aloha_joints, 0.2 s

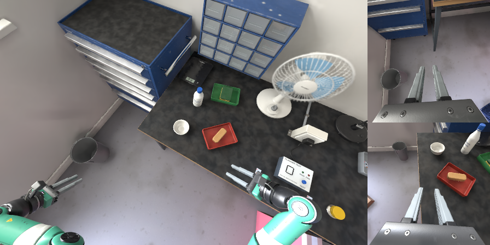R joints 38 -8 127 -135 110 -68, 272 -206 896, 43 51 -75, 77 -64 0, 30. L joints 71 23 76 -148 104 -95, 238 497 828, 46 -27 -85, -52 -86 0, 20. Torso joints 300. Base. Head 0 69. Camera 256 0 1511, 36 0 -93, 0 -100 0
[1.234, 0.397, 1.335, -2.576, 1.815, -1.659, 0.25, 0.660, -0.136, 2.219, -2.353, 1.923, -1.184, 0.37, 0.300, 0.000, 0.000, 0.000, -0.001, 1.200]

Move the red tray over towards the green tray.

[1.230, 0.389, 1.344, -2.575, 1.815, -1.654, 0.25, 0.666, -0.129, 2.215, -2.353, 1.929, -1.187, 0.37, 0.300, 0.001, -0.009, -0.017, -0.001, 1.200]
